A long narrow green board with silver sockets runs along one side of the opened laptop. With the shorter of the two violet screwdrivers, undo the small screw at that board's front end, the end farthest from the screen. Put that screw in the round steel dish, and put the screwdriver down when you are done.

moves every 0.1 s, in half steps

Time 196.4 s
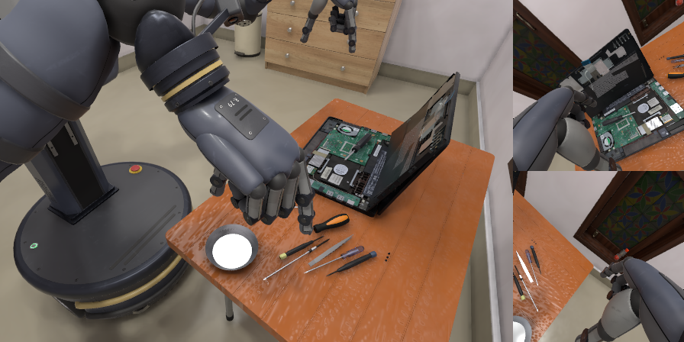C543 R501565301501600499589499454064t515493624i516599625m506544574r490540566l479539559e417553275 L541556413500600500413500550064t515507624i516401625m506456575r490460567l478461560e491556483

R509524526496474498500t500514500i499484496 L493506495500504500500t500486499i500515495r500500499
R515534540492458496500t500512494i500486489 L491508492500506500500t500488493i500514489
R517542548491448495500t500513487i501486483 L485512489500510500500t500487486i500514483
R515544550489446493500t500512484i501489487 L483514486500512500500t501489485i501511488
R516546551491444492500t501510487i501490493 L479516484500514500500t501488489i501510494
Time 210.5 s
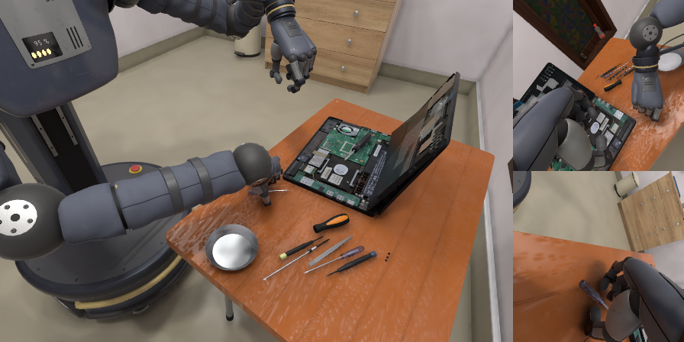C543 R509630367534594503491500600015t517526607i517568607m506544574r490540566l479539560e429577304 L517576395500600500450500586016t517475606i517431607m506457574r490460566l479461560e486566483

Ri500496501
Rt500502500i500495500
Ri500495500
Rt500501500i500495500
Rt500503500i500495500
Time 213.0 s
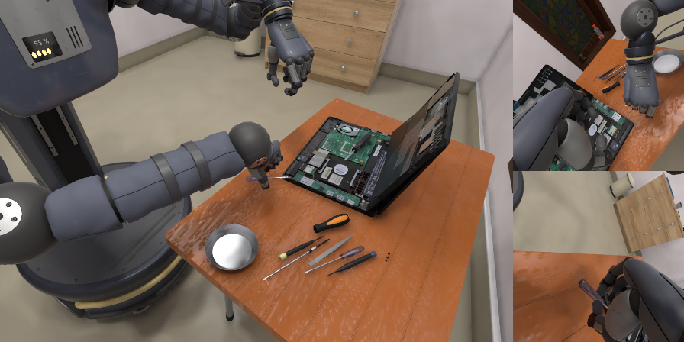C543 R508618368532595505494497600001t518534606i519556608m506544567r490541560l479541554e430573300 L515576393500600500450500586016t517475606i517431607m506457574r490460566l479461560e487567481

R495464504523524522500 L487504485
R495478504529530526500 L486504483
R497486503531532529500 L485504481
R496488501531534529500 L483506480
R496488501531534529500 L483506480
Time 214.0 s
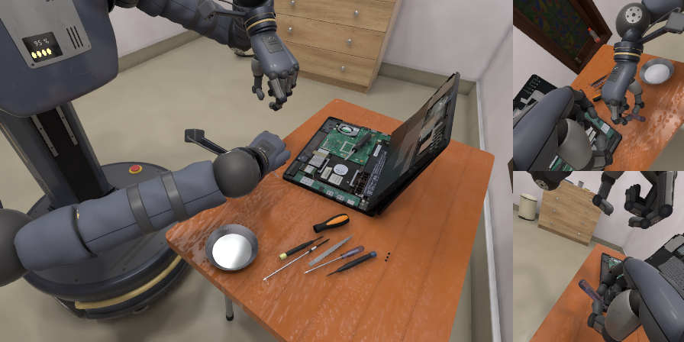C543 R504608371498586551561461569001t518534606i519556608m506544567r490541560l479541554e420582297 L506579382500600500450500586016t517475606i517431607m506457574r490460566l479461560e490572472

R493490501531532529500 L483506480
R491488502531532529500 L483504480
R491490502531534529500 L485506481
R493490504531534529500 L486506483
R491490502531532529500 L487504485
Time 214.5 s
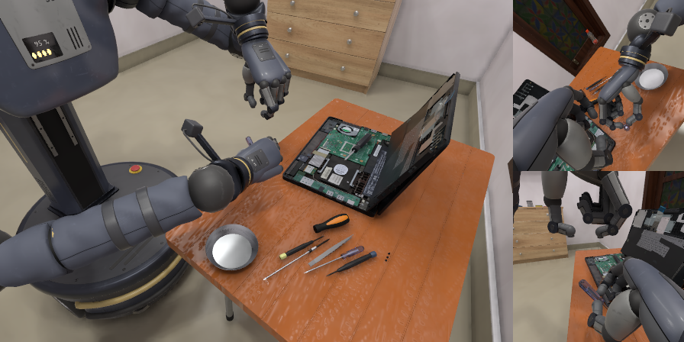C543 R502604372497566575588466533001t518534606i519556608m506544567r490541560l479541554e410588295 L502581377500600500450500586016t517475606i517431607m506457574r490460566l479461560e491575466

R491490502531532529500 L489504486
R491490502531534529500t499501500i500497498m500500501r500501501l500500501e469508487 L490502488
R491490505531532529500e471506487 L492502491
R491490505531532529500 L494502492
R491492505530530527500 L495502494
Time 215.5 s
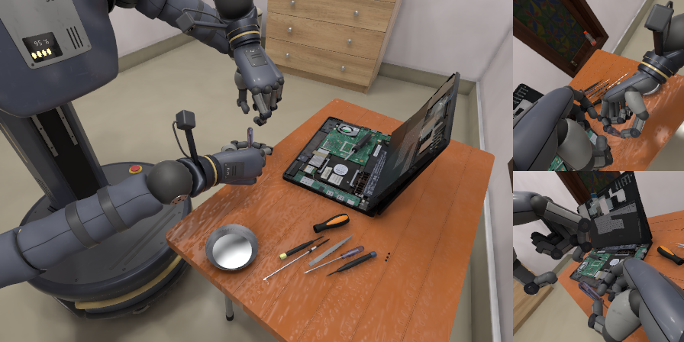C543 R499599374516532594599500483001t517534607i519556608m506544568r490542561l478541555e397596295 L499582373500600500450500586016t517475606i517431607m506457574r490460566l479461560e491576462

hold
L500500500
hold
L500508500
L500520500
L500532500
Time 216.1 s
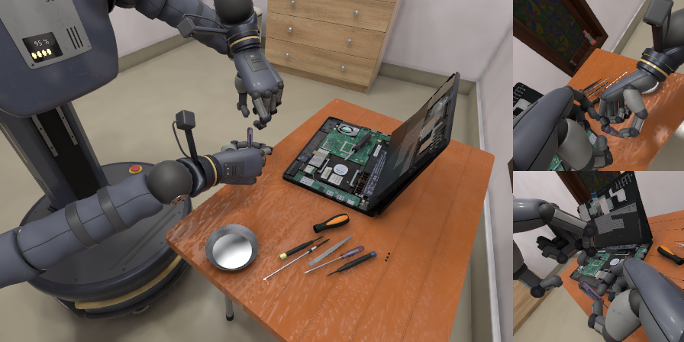C543 R499599374516532594599500483001t517534607i519556608m506544568r490542561l478541555e397596295 L499585373500600500450500586016t517475606i517431607m506457574r490460566l479461560e491577463

L500540500
L500538500
L500532500
L500524500
L500516500
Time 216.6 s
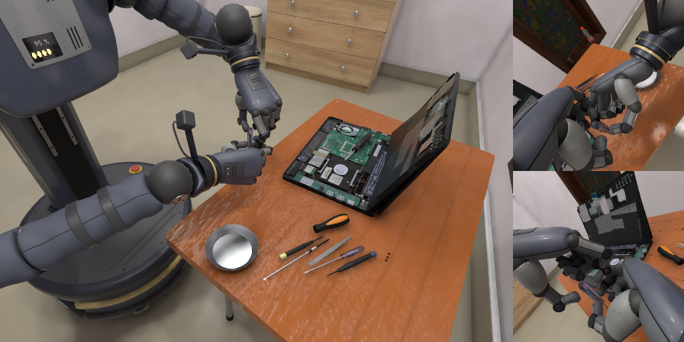C543 R499599374516532594599500483001t517534607i519556608m506544568r490542561l478541555e397596295 L499594373500600500450500586016t517475606i517431607m506457574r490460566l479461560e487580467

L499508498
hold
L500500500
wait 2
Lt500495500i500504501
hold
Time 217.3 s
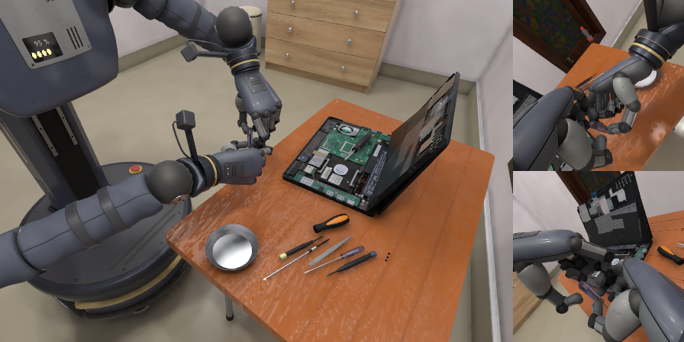C543 R499599374516532594599500483001t517534607i519556608m506544568r490542561l478541555e397596295 L499594373500600500450500586013t517473607i517433608m506457574r490460566l479461560e486581467

Li500505500
Lt500498500i501505500
Li501506500
Lt500499500i501505500
Lt500497500i500505500
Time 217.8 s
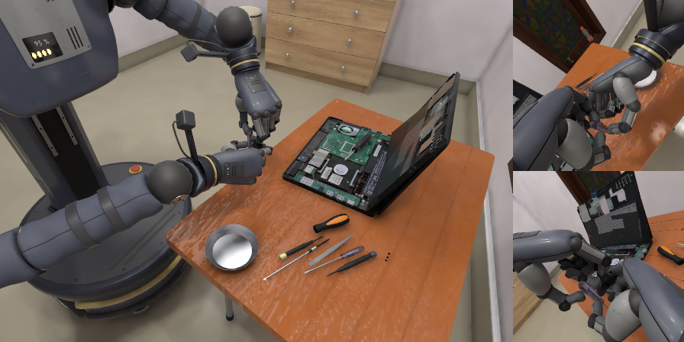C543 R499599374516532594599500483001t517534607i519556608m506544568r490542561l478541555e397596295 L499594373500600500450500586006t517469607i518441608m506457574r490460566l479461560e486581467

Lt500497500i500505500
Lt500496500i500505500
Lt500496500i500501500
Lt501498498i501503497m500500499r500500499l500500499
Lt501495496i502507495m500500497r500500497l500500497
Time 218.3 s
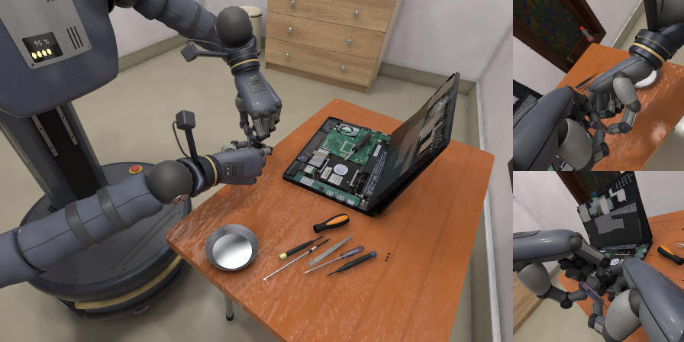C543 R499599374516532594599500483001t517533607i519556607m506544568r490542561l478541555e397596295 L499594373500600500450500586001t518466607i519443608m506457574r490460566l479461559e486581467

Rt501502499 Lt501493495i502510494
Lm500500497r500500497l501500497
Lt500492496i501510495m500500497r500500497l501499498
Lm500500497l501499498
Lm500500497r500500497l500500498
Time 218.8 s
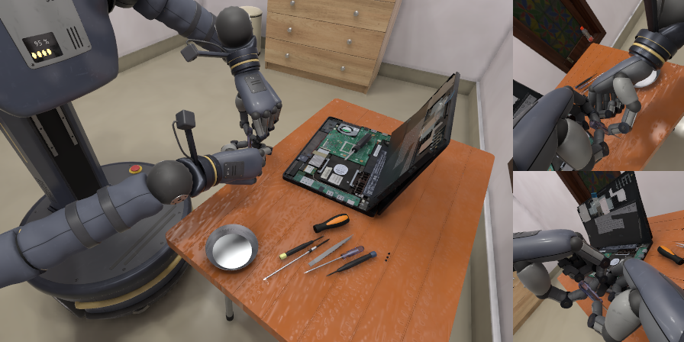C543 R499599374516532594599500483001t517533607i519555607m506544568r490542561l478541555e397596295 L499594373500600500450500586000t517465606i518444608m506457569r490460561l479460555e486581467

Rt500503498i500498499 Lt501492496m500500497l500500498
Lm500500497r500499497l500500498
hold
Lm500500497r500499498l500499498
hold
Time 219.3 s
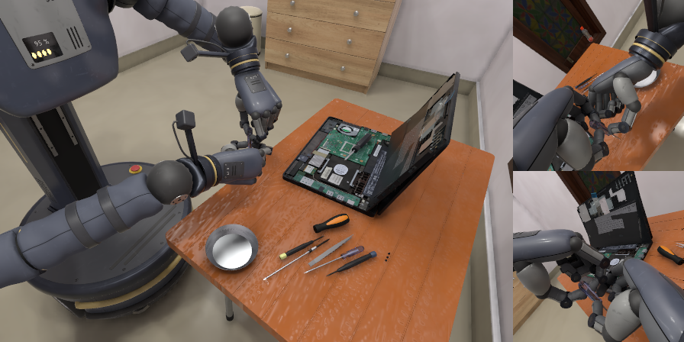C543 R499599374516532594599500483001t517534606i519555607m506544568r490542561l478541555e397596295 L499594373500600500450500586000t517465606i518444608m506456564r490459558l478459552e486581467

Lm500499498r500499498l500499498
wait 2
Rt500501500i500499500 Li502510494r499499499
Rt501500500i500499500
Rt500498500i500502500
Rt500497500i500503500
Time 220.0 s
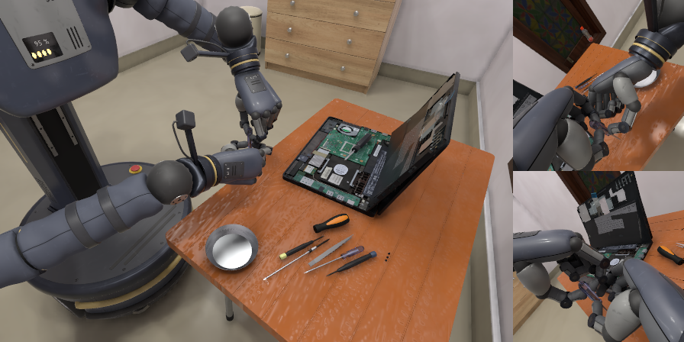C543 R499599374516532594599500483001t517533607i519556607m506544568r490542561l478541555e397596295 L499594373500600500450500586001t517465606i518444608m506456563r490457556l478458551e486581467

Rt500495501i500505500
Rt500492500i499509500m500500502r500500501l500500501
Rt499493501i498511500m500500504r500500502l500500502
Rt499496500m500500505
Rt500499499r500500502l500500502
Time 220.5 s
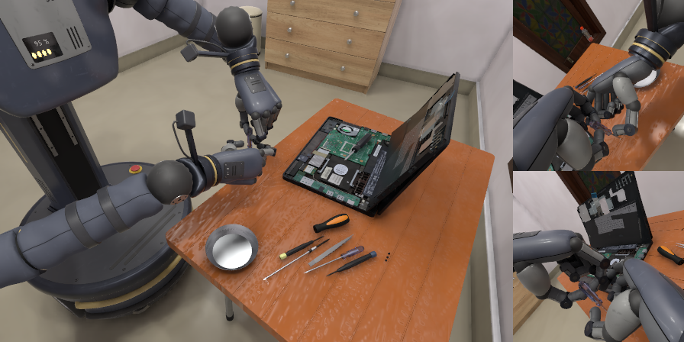C543 R499599374516532594599500483016t517524607i517568607m506544572r490541563l478541557e397596295 L499594373500600500450500586001t517465606i519444608m506456563r490457556l478458551e486581467

Rt500500499m500500502r500500502
Rm500500501
Rm500500501r500500502l500499501
R498498494r500499501
R497494484r500499501
R496488470r500499501l501500501
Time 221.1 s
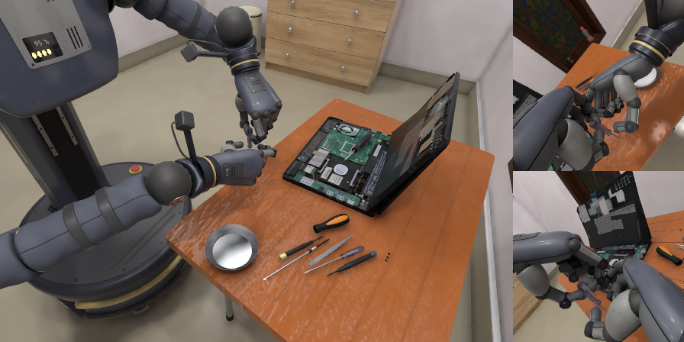C543 R499598373516532594599500483017t517525606i517569607m506544574r490541565l478540559e397595294 L499594373500600500450500586001t517465606i519444608m506456563r490457556l478458551e486581467

R493484457l501500501
R492486455
R494488464
R497492477
R498496491
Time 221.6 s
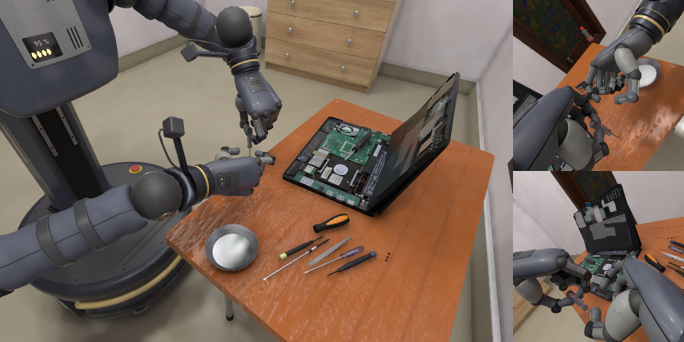C543 R497595363516532594599500483017t517525606i517569607m506544574r490540566l479540559e394591287 L499594373500600500450500586001t517465606i519444608m506456563r490457556l478458551e486581467

hold
hold
hold
R500502500496502501500 L506500501500508500500t502487494i503515490r500500501l500500501
R500506500490504500500 L513502503500520500500t503480488i505521484
R503508500482506497500 L521502506500534500500t503479488
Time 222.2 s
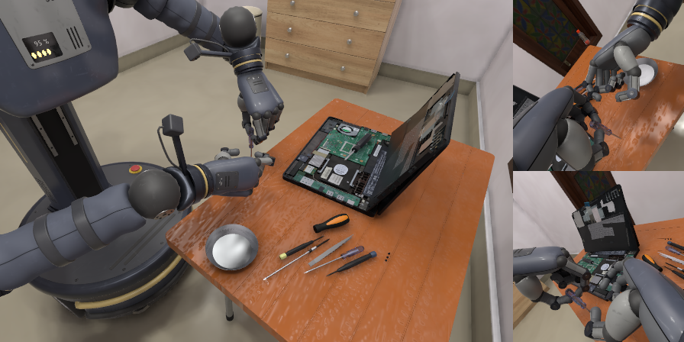C543 R497596363517535592598499482017t517525606i517569607m506544574r490540566l479540559e394591287 L500595373500600500456500590000t517465606i519444608m506456563r490458556l478458552e486580468

R506512501475510495500 L529502507500546500500t503478487i505522483r500499499l501500500
R507516502468512495500 L534502506500554500500l501500499
R507518502462514495500 L536502506498556501500m500499500
R507520499462514495500 L538504508498558501500e513492487
R507520499462514495500 L536504509499558498500
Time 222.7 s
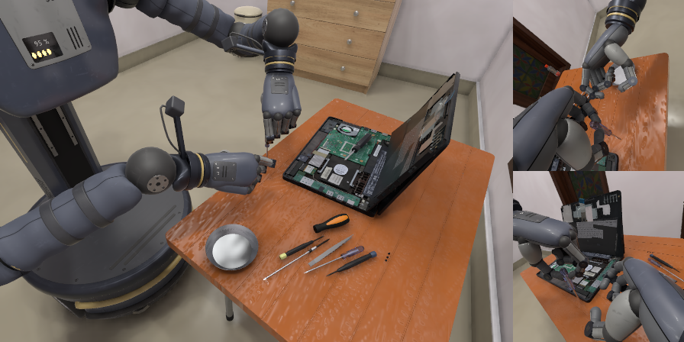C543 R499601362529560575596488473017t517525606i517569607m506544574r490540566l479540559e394596294 L510596375499600500504500600001t517465606i518444609m506455563r490457556l478458551e490575469

R508520501461516493500 L534504506499558498500
R507520502461516493500 L535502508500558500500
R505520503461514493500 L536504506500558500500
R508522504462514495500 L536504506500558500500
R512524505465514495500 L535504508502558499500
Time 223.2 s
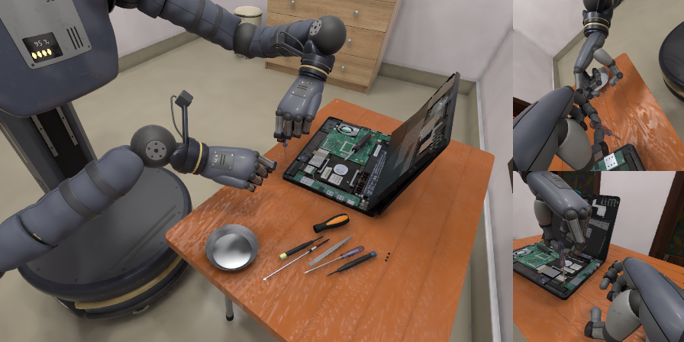C543 R502608362541580544590472467017t517525606i517569607m506544574r490540566l479540559e396602304 L519597377499600500556501583001t517465606i519444609m506455563r490457556l478458551e496572458

R518524506468512495500e520508533 L535504508500558497500
R525526511476508496500e523504531 L534506506499558498500
R536528515485506497500e525504534 L529510504500558500500e526460450
R541530518492504499500e527502532 L518522503502554499500e524456460
R538526518e526498528 L511530504502550499500e517462468
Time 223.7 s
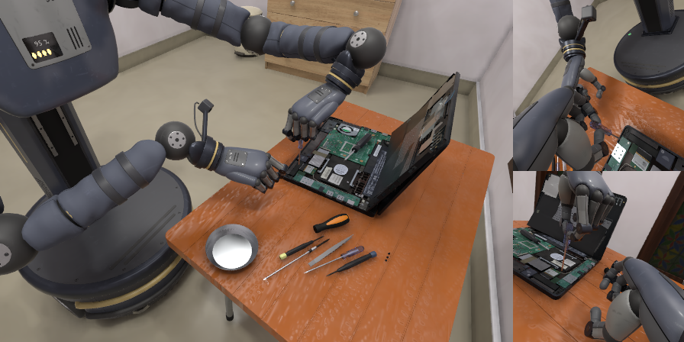C543 R510616364546585524587463467017t517525606i517569607m506544574r490540566l479540559e403603314 L527600379499600500591501541001t517465606i518444609m506455563r490457556l478458551e503563444

R529520513499500498500e518498519 L504528502500538500500e512472474
R519512508 L501520502500524500500e509480485
R508504504 L500510500499512498500
R501500502
L499500498500500500500
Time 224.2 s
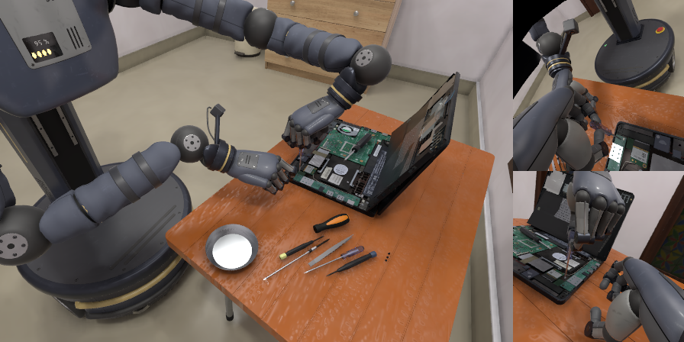C543 R515619366547585524586462467017t517525606i517569607m506544574r490540566l479540559e406603317 L528604379500600500598500521001t517465606i518444609m506455563r490457556l478458551e504558441

hold
L500500500
L501504502501500504500
L503508500500500510500
L503510497
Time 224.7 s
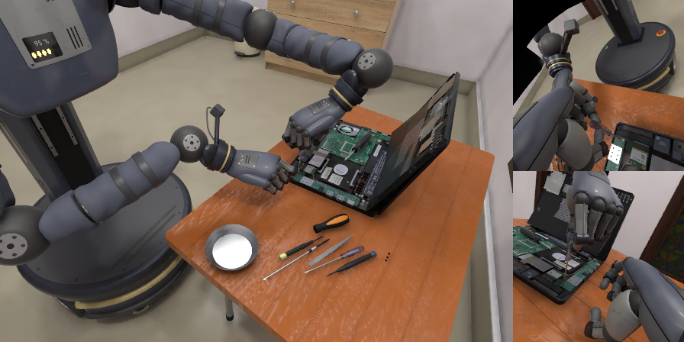C543 R514619366547585524586462467017t517525606i517569607m506544574r490540566l479540559e405603317 L528606379496600500598504522001t517465606i519444609m506455563r490457556l478458551e504559439

L502508499
L500508500
L500508500
L500506500t504478487i506522481
L500504500
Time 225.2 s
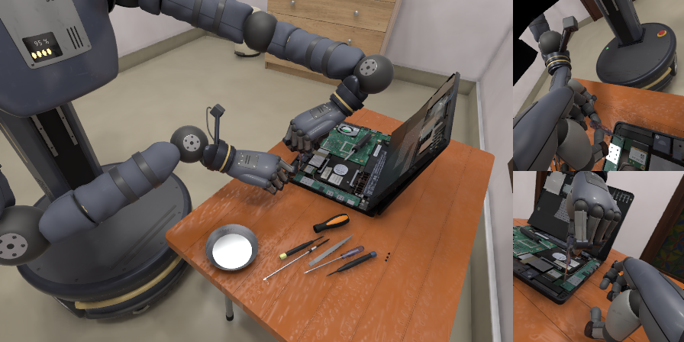C543 R514619366547585524586462467017t517525606i517569607m506544574r490540566l479540559e405603317 L528607379495600500598505522001t517465606i519444609m506455563r490457556l478458551e504559438

hold
hold
L500508500
L500510500500498500500
L500510500500484500500
L500510500500466500500
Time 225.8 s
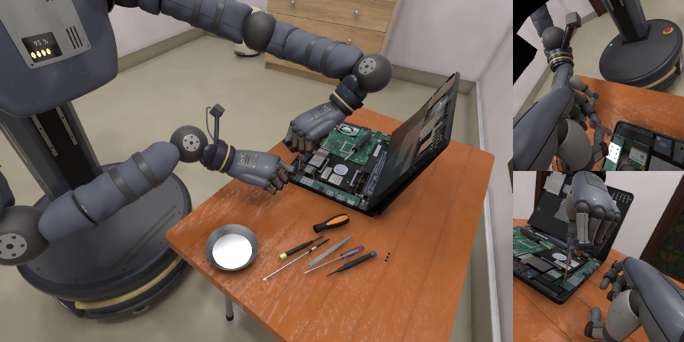C543 R514618366547585524586462467017t517525606i517569607m506544574r490540566l479540559e405603317 L528608379495600500595504530001t517465606i519444608m506455563r490457556l478458551e504560439

L501510502501448502500
L503510503501432502500
L503510503500424500500e481516583
L503510503500422500500e477512586
L501510504498422501500e475512580
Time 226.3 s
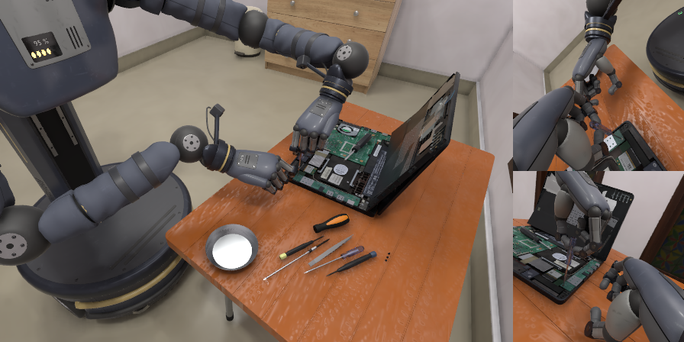C543 R514619366547585524586462467017t517525606i517569607m506544574r490540566l479540559e405603317 L529608379497600497558504581001t517465606i519445608m506455563r490457556l478458551e500564457

L501510504498422501500e473508577
L501510504500424500500
L500510503500424500500
L500510503500422500500
L501510504500422500500
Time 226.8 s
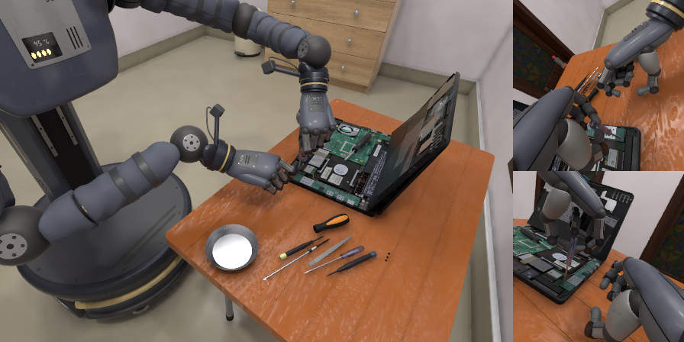C543 R514618366547585524586462467017t517525606i517569607m506544574r490540566l479540559e405603316 L530608379500600495489505599001t517465606i519445608m506455563r490457556l478458551e494563474

L500510503498424501500
L500510503498424501500
L498510504501424502500
L498510504501424502500
L498510501500424500500
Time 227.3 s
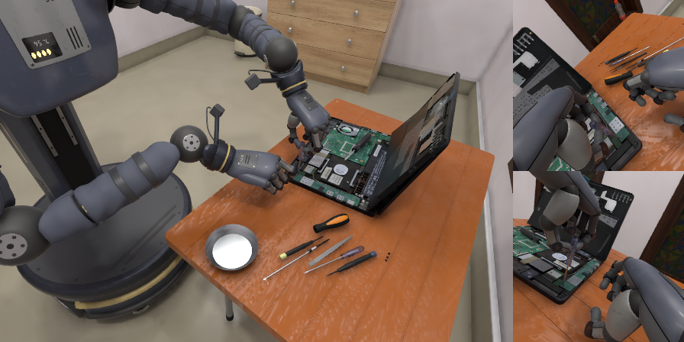C543 R514618366547585524586462467017t517525606i517569607m506544574r490540566l479540559e405603317 L530608380502600495427505568001t517465606i519445608m506455563r490457556l478458551e491566477

L500510503502422499500
L500510503503422500500
L498510501501422502500
L498510501500422500500
L498510501502424499500e503534425
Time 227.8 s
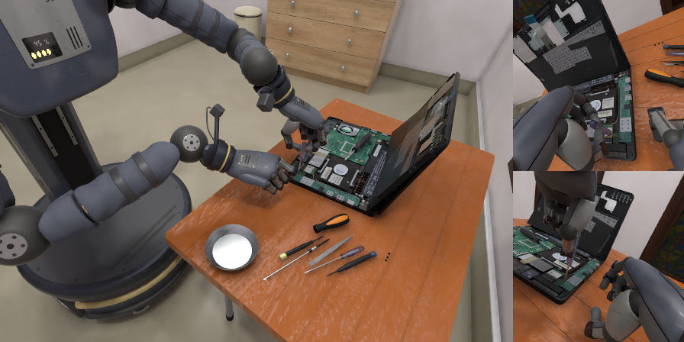C543 R514618366547585524586462467017t517525606i517569607m506544574r490540566l479540559e406603317 L530608380505600497400505502001t517465606i519445608m506455563r490457556l478458551e491577463

L497508503503424500500e504528419
L497508503501426502500e503520422
L497508497501440502500e525478446
L499508498503454500500e554420471
L500508503503460500500e559400480
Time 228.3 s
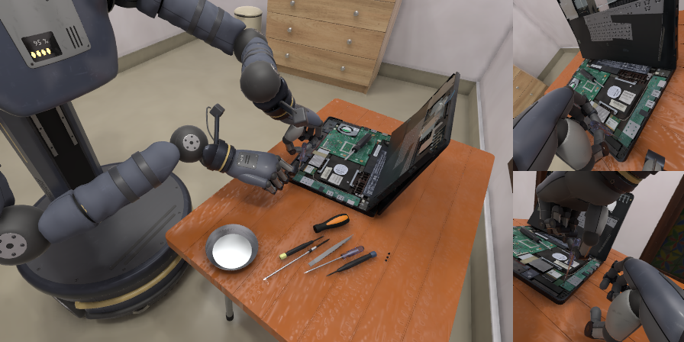C543 R514618366547585524586462467017t517525606i517569607m506544574r490540566l479540559e405603317 L529608380506600501414505449001t517466606i519445608m506455563r490457556l478458551e498572447

L499508506501460502500e545410476
L498510504500448503500e537410457
L500508503500432503500e530410442
L500508503501424502500e519426438
L500508503501424502500t505478488e509448441
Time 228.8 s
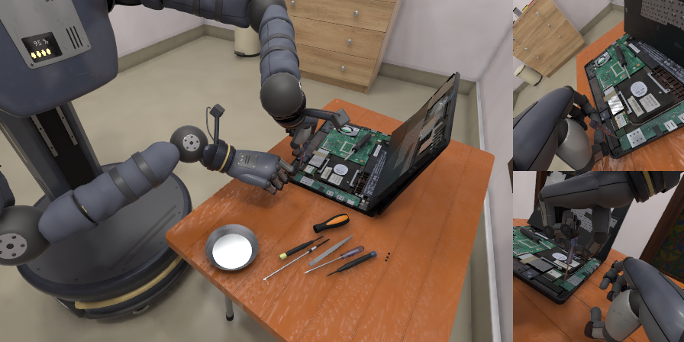C543 R514619366547585524586462467017t517525606i517569607m506544574r490540566l479540559e405603317 L529608380504600503456505410001t517466606i519445608m506455563r490457556l478458551e507548435

L500508503501438502500e503468456
L498508501501454502500e500476469
L498502501501474502500e500480482
L500498500
L500494500500498500500e502482496
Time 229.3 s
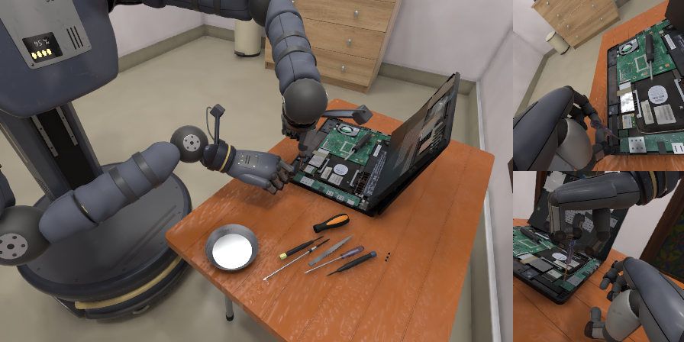C543 R514619366547585524586462467017t517525606i517569607m506544574r490540566l479540559e405603317 L529608381502600505483505402001t519466606i519445608m506455563r490457556l478458551e508541428

L500488500e502478499
L500484500e502478499
L498488501e502480499
L497490500e500480497
L496492501e500482500
